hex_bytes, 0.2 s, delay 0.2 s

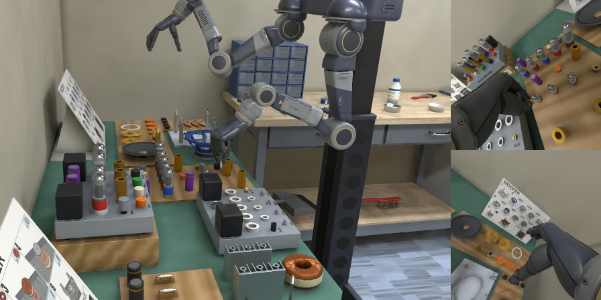R -232 220 1858, 0 100 0, -97 0 -25, 96, tips 15 -12 123, 21 106 124, 4 106 125, -13 107 122, -28 104 102. L 15 484 1321, 0 100 0, 95 0 31, 0, tips 15 -39 125, 16 -56 125, 6 -44 65, -10 -42 57, -22 -41 52. Base. Camera 595, 2 33 95, 100 -6 0

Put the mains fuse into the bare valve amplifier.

8008008008008008000008008008008008008008008008008008008008008008005A38347F680B7E47CDFE7800800800800800800800800800800800800800800800800800800
